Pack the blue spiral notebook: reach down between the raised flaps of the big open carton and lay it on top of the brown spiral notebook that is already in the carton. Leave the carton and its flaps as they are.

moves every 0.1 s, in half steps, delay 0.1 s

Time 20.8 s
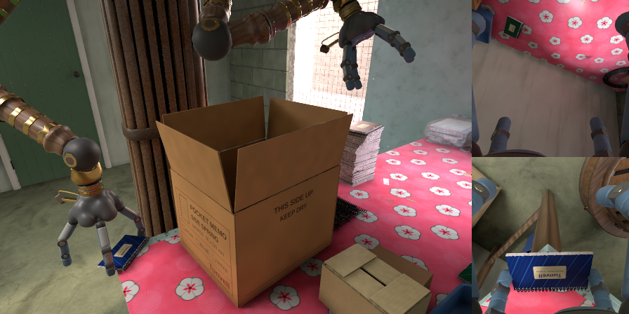C523 R407628411499600501586501551174t500403680i586500680m504596679r402497679e328497438 L608522468541583462481548586196t500610679i610500679m500390679r390500679e487496460

R499488502
R502476501
R504466499
R513454492e493490496
R522448486
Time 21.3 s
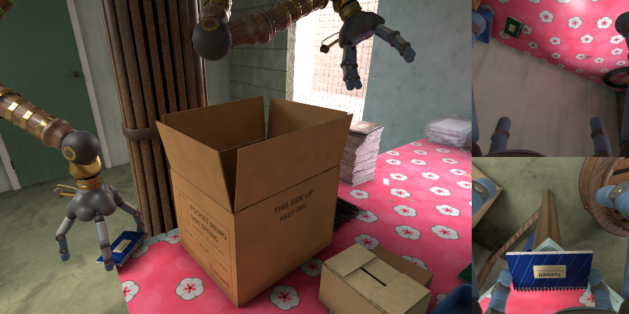C523 R407622410498600501586501551173t500403680i586500680m504596679r403496679e326495437 L608522468541583462481548586196t500610679i610500679m500390679r390500679e487496460

R525452483
R525464483
R516480491
hold
hold
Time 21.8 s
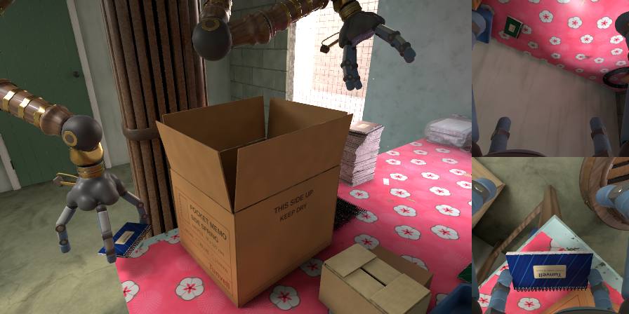C523 R413613406498600501586501551173t500403680i586500680m504596679r403496679e327494434 L608522468541583462481548586196t500610679i610500679m500390679r390500679e487496460

hold
R499498502
hold
hold
hold
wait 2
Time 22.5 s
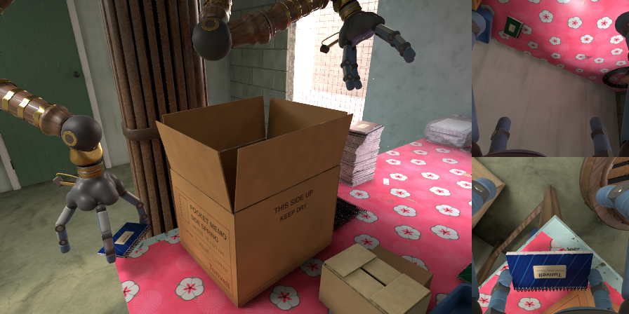C523 R413613406498600501586501551173t500403680i586500680m504596679r403496679e327493434 L608522468541583462481548586196t500610679i610500679m500390679r390500679e487496460

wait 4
R503484497
R508468490
R512452483
R516438478
R518424470500498500500e498480476
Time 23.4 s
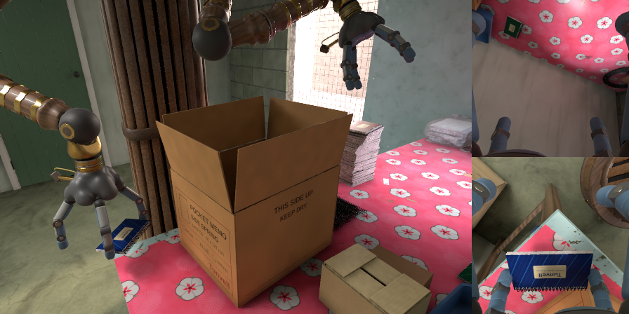C523 R414607403498600501586501551173t500403680i586500680m504596679r403496679e326491432 L608522468541583462481548586196t500610679i610500679m500390679r390500679e487496460

R520414467500496500500
R520408465500492500500
R523404463500488500500
R523404463500486500500
R525404464500482500500
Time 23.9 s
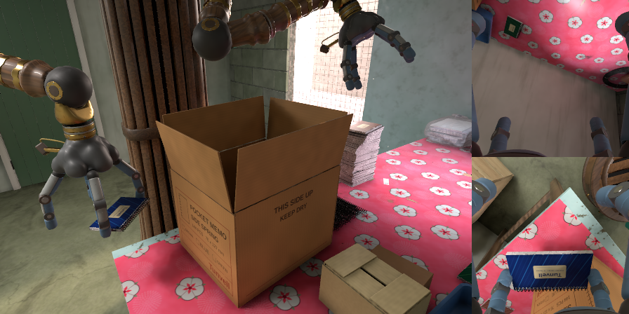C523 R419583393498600500583501556173t500403680i586500680m504596679r403496679e325482422 L608522468541583462481548586196t500610679i610500679m500390679r390500679e487496460

R525404464500480500500
R523404463500480500500e512454451
R523404463500478500500
R523404463500476500500
R525404464500476500500
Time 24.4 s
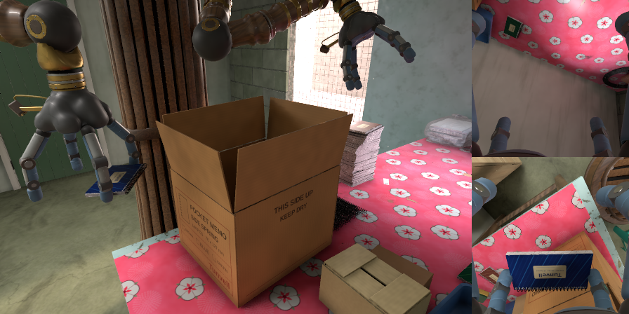C523 R426556382498600500571502571173t500403680i586500680m504596679r403496679e327469408 L608522468541583462481548586196t500610679i610500679m500390679r390500679e487496460

R527404465500476500500
R537406472501474498500
R550412483501474498500
R566424497500474500500r507504501
R578436512500476500500
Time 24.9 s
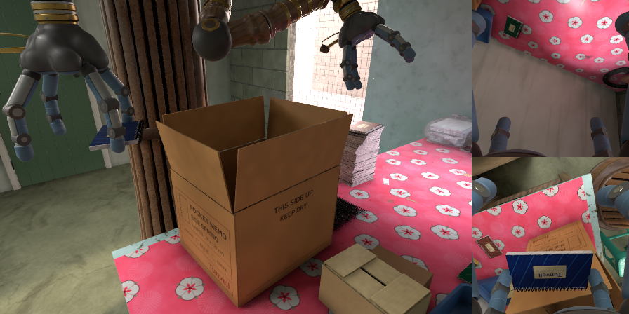C523 R435530373499600500551501586173t500403680i586500680m504596679r403496679e334453395 L608522468541583462481548586196t500610679i610500679m500390679r390500679e487496460

R590456526500476500500
R595474538500476500500
R593486548500478500500e593496455
R591494554500480500500e596498461
R591498554501484498500e599506468
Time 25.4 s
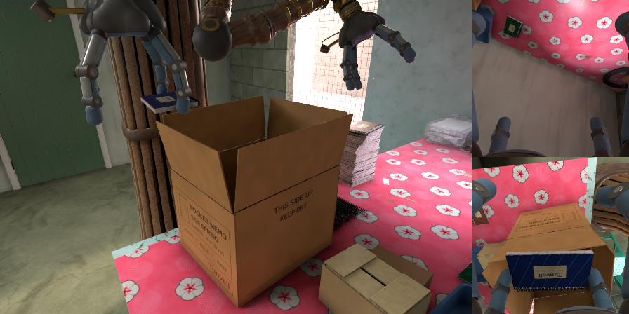C523 R459520380498600499530501595173t500403680i586500680m504596679r403496679e357449380 L608522468541583463481548586196t500610679i610500679m500390679r390500679e487496460

R591500554501486498500e599510474
R591498554499486497500e602508480
R591498554499490497500e604508485
R593498555501494498500
R594498553501496498500
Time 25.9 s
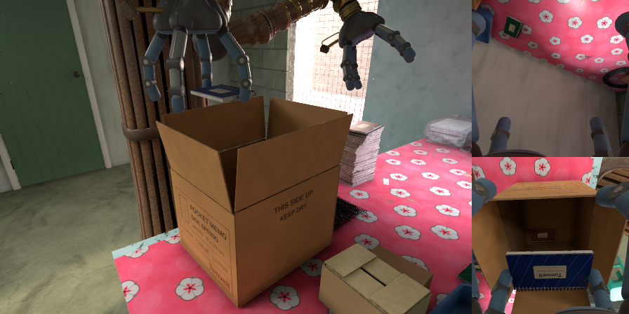C523 R485520395498600499517502599173t500403680i586500680m504596679r403496679e385450373 L608522468541583463481548586196t500610679i610500679m500390679r390500679e487496460

R592502552
R590508553e603506507
R586522552
R579540548
R559566537
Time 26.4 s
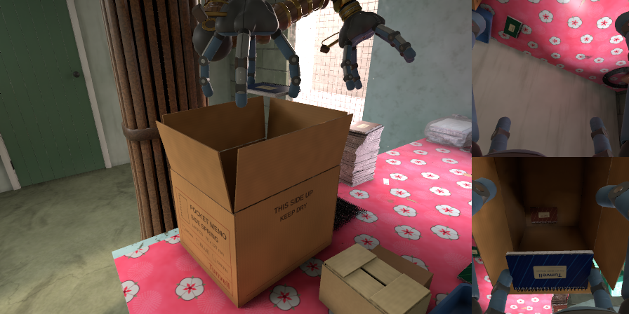C523 R511522408498600499515501599173t500403680i586500680m504596679r403496679e415453374 L608522468541583462481548586196t500610679i610500679m500390679r390500679e487496460

R538586524
R517596512e516546520
R501602504e500548519
R494604500e493552521
R494606500e495548521
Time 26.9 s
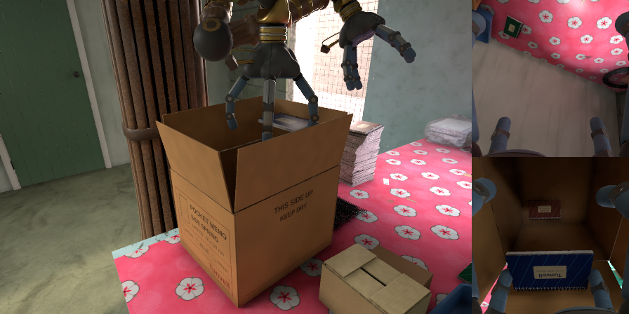C523 R521546414498600499515501599173t500403680i586500680m504596679r403496679e425465380 L608522468541583462481548586196t500610679i610500679m500390679r390500679e487496460

R496606499
R498604499
R497598501
R497592503
R497584501e509532522
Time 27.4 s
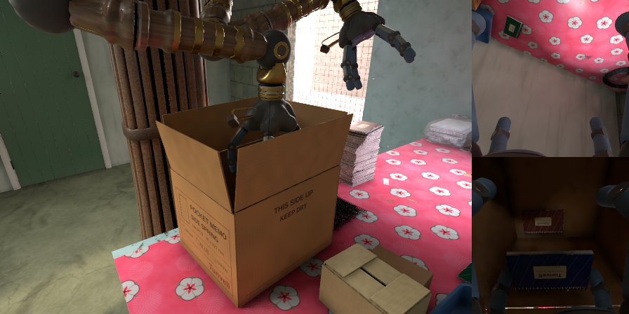C523 R521575414498600500515501599173t500403680i586500680m504596679r403496679e426478387 L608522468541583462481548586196t500610679i610500679m500390679r390500679e487496460

R496576501
R496562499
R497552501
R497542501
R497532501
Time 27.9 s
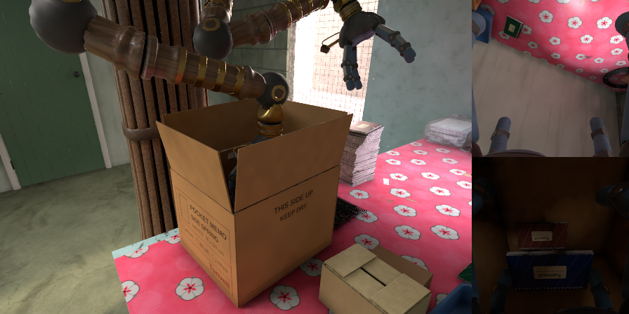C523 R521596414498600499515501599173t500403680i586500680m504596679r403496679e428486393 L608522468541583462481548586196t500610679i610500679m500390679r390500679e487496460

R499516502
hold
hold
hold
hold
hold
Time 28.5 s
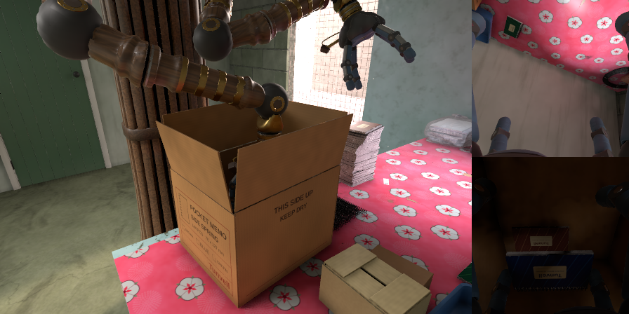C523 R521600414499600499515501599173t500403680i586500680m504596679r403496679e428488395 L608522468541583462481548586196t500610679i610500679m500390679r390500679e487496460

hold
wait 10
R500508500
R501520496
R504530495
R506536494500498500500
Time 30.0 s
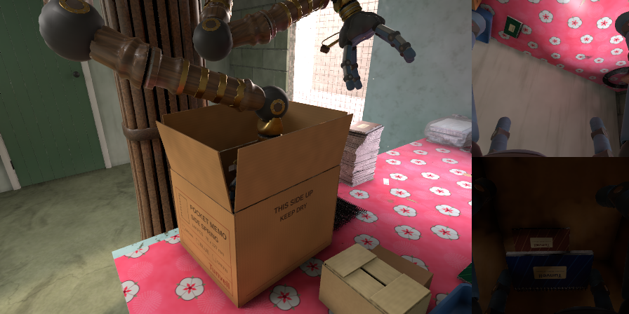C523 R521603413499600499515501599173t500403680i586500680m504596679r403496679e429489396 L608522468541583462481548586196t500610679i610500679m500390679r390500679e487496460

R506542494
R504544493
R504542495e521512520
R504538495e521510518
R501534498
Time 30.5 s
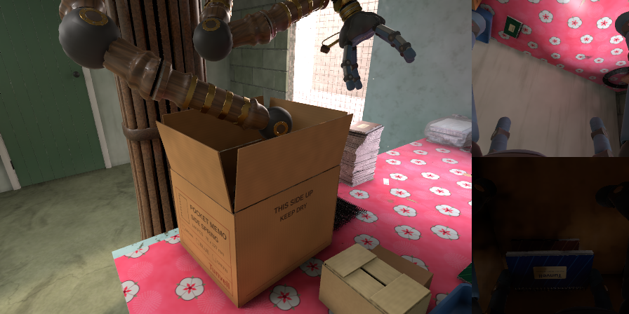C523 R523615411498600500514501599173t500403680i586500680m504596679r403496679e434493401 L608522468541583462481548586196t500610679i610500679m500390679r390500679e487496460

R500530500
R500524500
R498518499
R497512501
R499508504
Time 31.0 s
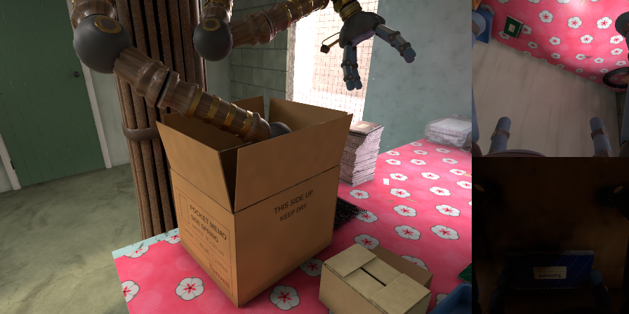C523 R523623410498600499514501599173t500403680i586500680m504596679r403496679e437496405 L608522468541583462481548586196t500610679i610500679m500390679r390500679e487496460

hold
R497502501
hold
hold
hold
Rm496494501
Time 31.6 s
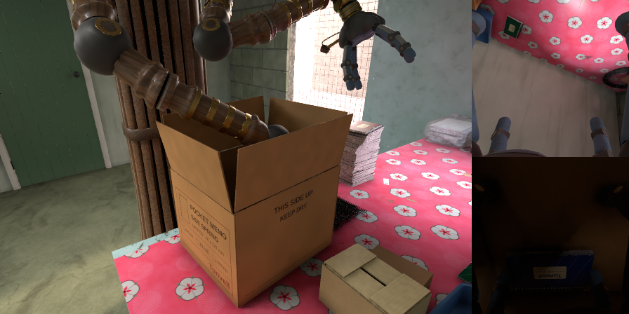C523 R524624410500600499514501599173t500403680i586500680m504596679r403496679e436497405 L608522468541583462481548586196t500610679i610500679m500390679r390500679e487496460

R496500501t500498500i506500500m496499501r502504502
Rt500493500i515500500m496506501r495504501
Rt500491499i519500499m496510500r491504500
Ri514500499m498509500r493504500
R497496501i507500499m499505499r495502499
R497484501r499501500
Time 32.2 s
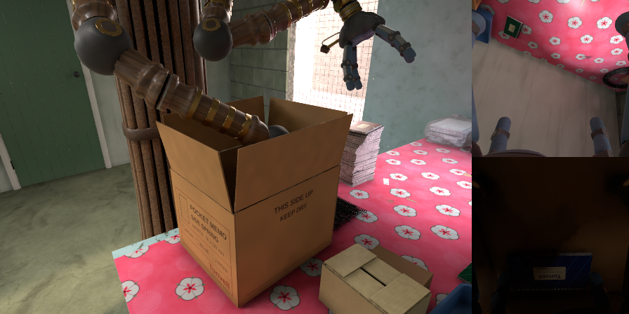C523 R523624410499600499514501599192t500394679i604500680m500606679r394500679e437497406 L608522468541583462481548586196t500610679i610500679m500390679r390500679e487496460

R497468501
R497450503r501500500
R492438506e485474470
R484422511e475468462
R480410516m500499500e467466459
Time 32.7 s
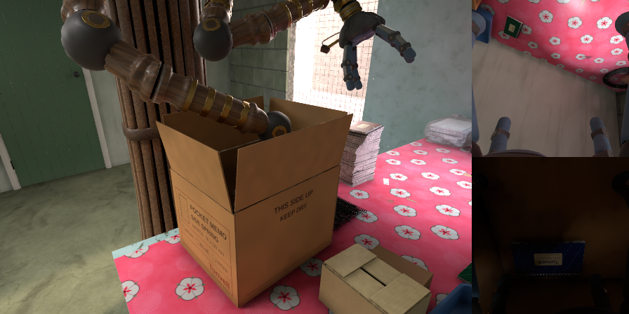C523 R523614411499600499514501599194t500393679i606500679m500607679r394501679e433493400 L608522468541583462481548585196t500610679i610500679m500390679r390500679e487496460

R480402514e471464461
R486396510e479460463
R494394506e488456466
R497394503
R499392502
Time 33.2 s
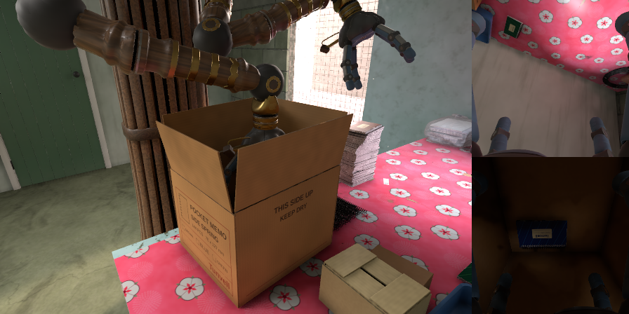C523 R519587414499600499514501599193t500393679i606500679m500606679r394501679e424482389 L608522468541583462481548585196t500610679i610500679m500390679r390500679e487496460

R502392501
R501394503e505452474
R499394502e506448475
R499392502
R501392503
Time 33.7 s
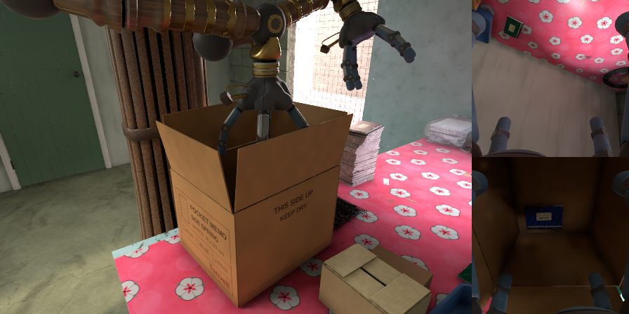C523 R518558414499600499514501599193t500393679i606500679m500606679r394501679e422470381 L608522468541583462481548586196t500610679i610500679m500390679r390500679e487496460

R501392503
R498394499e506448481
R486398487496500499500e489444477
R471406473490500492500e463450477
R453424459484500486500e434458478
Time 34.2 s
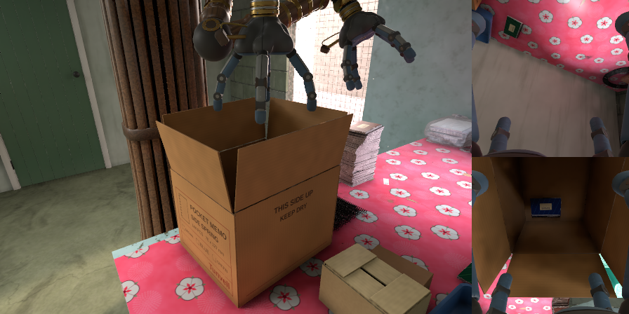C523 R517528412500600497514503599193t500393679i606500679m500606679r394501679e421456376 L608522468541583462481548586196t500610679i610500679m500390679r390500679e487496460

R438444447477500482500e410466480
R431464441473500480500e397478486
R433476442472500478500e393482493
R436482445474500478500
R440484446475500481500
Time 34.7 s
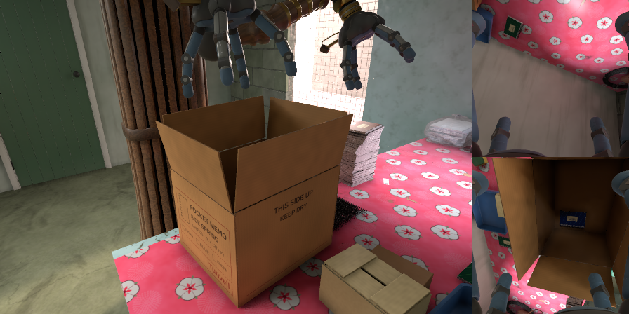C523 R502514397518595475516522596193t500393679i606500679m500606679r394501679e395447371 L608522468541583462481548586196t500610679i610500679m500390679r390500679e487496460

R443486449478500484500
R446488452481500487500
R455490459486500491500
R463492466491502495500
R471492473495500496500
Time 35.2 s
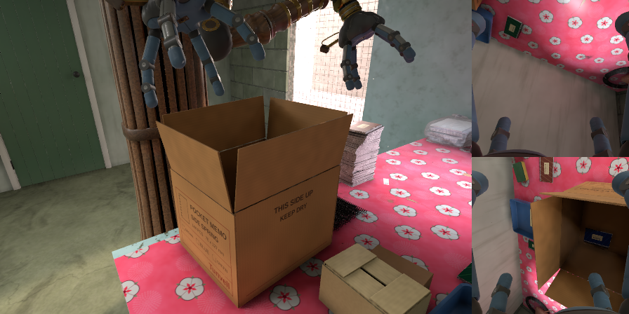C523 R487510382531585458520537591193t500393679i606500679m500606679r394501679e367445375 L608522468541583462481548586196t500610679i610500679m500390679r390500679e487496460

R477492480
R489496490
R498498499
hold
hold
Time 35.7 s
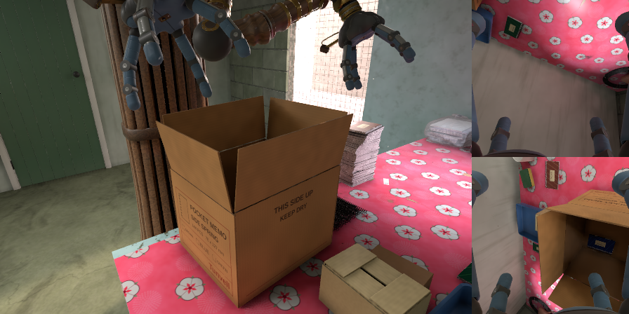C523 R481509376533584456521539590193t500393679i606500679m500606679r394501679e359444378 L608522468541583462481548586196t500610679i610500679m500390679r390500679e487496460

hold
hold
R501498504
hold
hold
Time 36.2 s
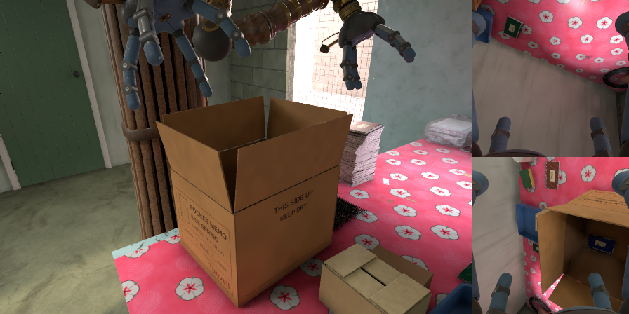C523 R481509376533584456521539590193t500393679i606500679m500606679r394501679e359444378 L608522468541583462481548586196t500610679i610500679m500390679r390500679e487496460

hold
hold
hold
hold
hold
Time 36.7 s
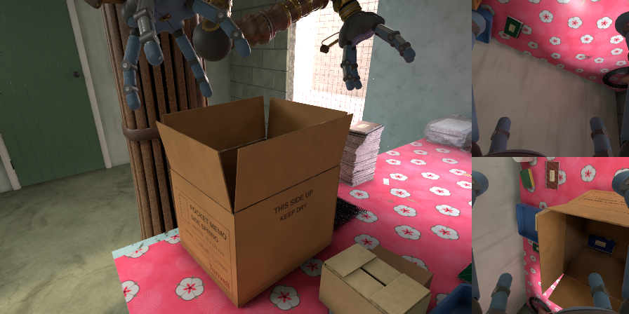C523 R481509377533584456521539590193t500393679i606500679m500606679r394501679e359444378 L608522468541583462481548586196t500610679i610500679m500390679r390500679e487496460

done
